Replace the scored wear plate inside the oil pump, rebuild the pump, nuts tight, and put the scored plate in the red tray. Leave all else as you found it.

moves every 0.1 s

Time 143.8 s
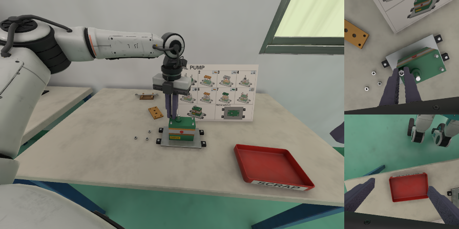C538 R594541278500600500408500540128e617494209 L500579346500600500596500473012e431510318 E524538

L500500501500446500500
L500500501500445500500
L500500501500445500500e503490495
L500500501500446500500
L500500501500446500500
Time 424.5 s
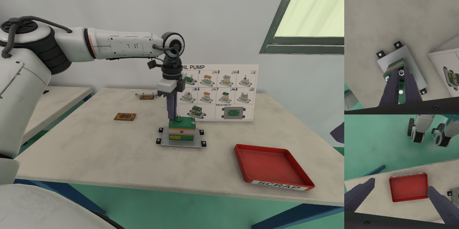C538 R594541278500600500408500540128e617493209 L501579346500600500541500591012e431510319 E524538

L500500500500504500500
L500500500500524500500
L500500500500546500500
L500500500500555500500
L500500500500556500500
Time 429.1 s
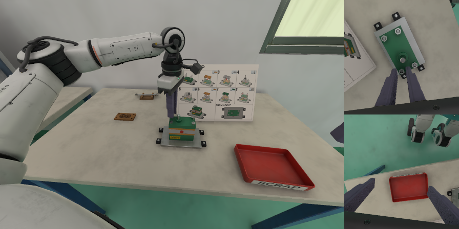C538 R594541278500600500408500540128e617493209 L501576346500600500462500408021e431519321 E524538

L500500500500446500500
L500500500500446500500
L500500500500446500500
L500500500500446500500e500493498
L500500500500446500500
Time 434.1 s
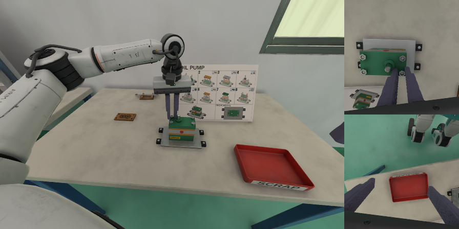C538 R594542278500600500408500540128e617494209 L501580346500600500401500489017e430523322 E524538

L500489500500476500504
L500492500501464500500e501491498
L500497500500454500500e500492498
L500499500500450500500
L500500500500449500500
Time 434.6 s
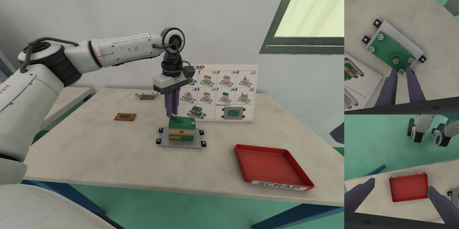C538 R594541278500600500408500540128e617494209 L501576346500600500433500426021e430519322 E524538

L500500500500449500500
L500500500500449500500e500494498
L500501500500449500500
L501500500500449499500
L500500500500449499500
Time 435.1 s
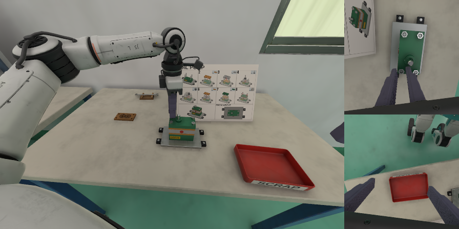C538 R594541278500600500408500540128e617494209 L501576346500600500525500403021e430516321 E524538

L500500500500449500500e500493498
L500500500500449500500
L500499500500449500500
L500500500500449500500
L500500500500449500500
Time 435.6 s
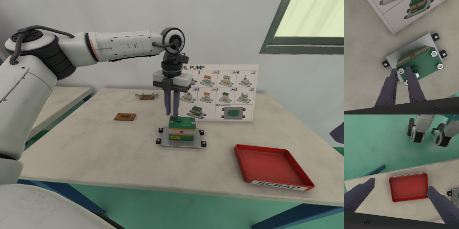C538 R594541278500600500408500540128e617494209 L501576346500600500591500458021e430514320 E524538

L500500500500449500500e501492497
L500500500500450500500
L500500500500450500500
L500501500500448500500
L500506500500446500500e501494498
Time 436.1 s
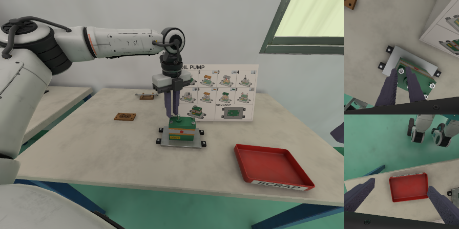C538 R594541278500600500408500540128e617493209 L501576346500600500585500552021e431510319 E524538

L500511500500448500479e501494498
L500508500500468500500
L500503500500489500500
hold
L500500500500505500500
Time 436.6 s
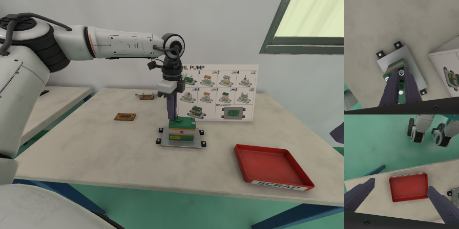C538 R594541278500600500408500540128e617494209 L501580346500600500540500592012e431509318 E524538

L500500500500525500500
L500500500500545500500
L500500500500554500500
L500500500500556500500
L500500500500556500500
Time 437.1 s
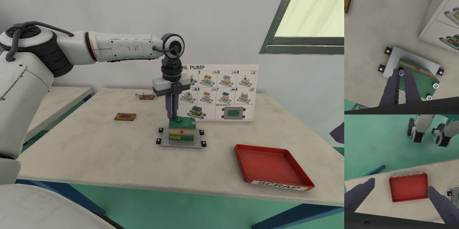C538 R594541278500600500408500540128e617494209 L501580346500600500594500535012e430512319 E524538

L501500500500556500500e501505502
L501500500500556500500
L501500501500556500500
L501500500500556500500
L501500500500556500500e500504501
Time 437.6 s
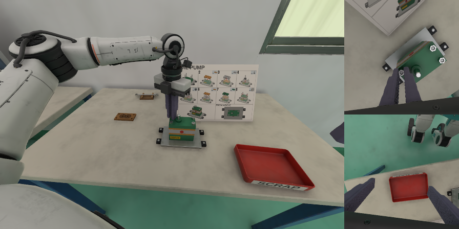C538 R594541278500600500408500540128e617494209 L500580346500600500575500434012e430516321 E524538

L502500500500556500500
L502500500500556500500
L502500500500556500500
L502500500500556500500
L502500500500556500500e500503501
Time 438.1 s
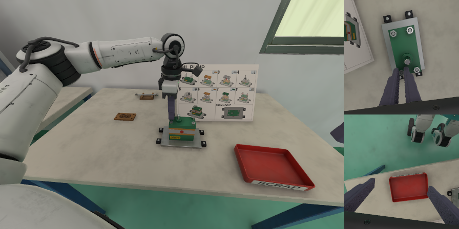C538 R594541278500600500408500540128e617493209 L500580346500600500488500401012e430519321 E524538

L502500499500557500500
L502500499500557500500
L502500499500555500500
L502500499500548500500
L501500499499541500500e500501500
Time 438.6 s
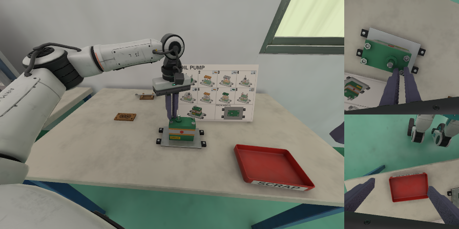C538 R594541278500600500408500540128e617494209 L501580346500600501405500469012e430522322 E524538

L501500499499535500500
L501500499500530500500
L501500498500528500500
L501500498500529500500
L501500499500529500500
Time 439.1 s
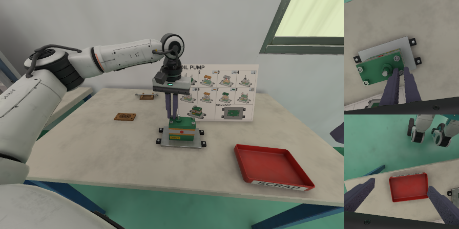C538 R594541278500600500408500540128e617494209 L501580346500600501404500528012e430523322 E524538

L501500499500527500500
L501500499500517500500
L500500499499507500500
hold
hold
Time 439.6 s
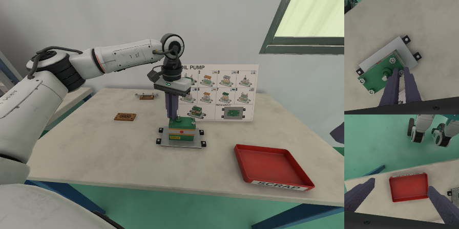C538 R594541278500600500408500540128e617494209 L501580346500600500414500550012e430524323 E524538

L501500499500502500510
L501500499500501500505
hold
hold
hold
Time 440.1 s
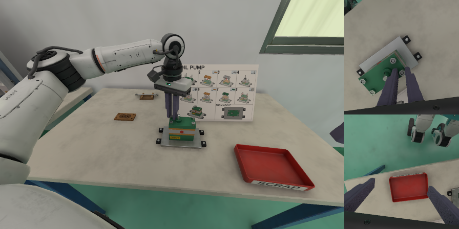C538 R594541278500600500408500540128e617494209 L501580346500600500414500551017e430524323 E524538

hold
L499498500
L499488500
L499476500
L498472501500498500500
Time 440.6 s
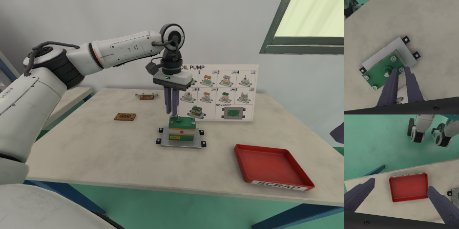C538 R594541278500600500408500540128e617494209 L501573346500600500414500551017e431521322 E524538

L494476503500494500500e499486496
L482489509500485500500
L469502515500476500540
L460511519500469500540
L456516521500465500540
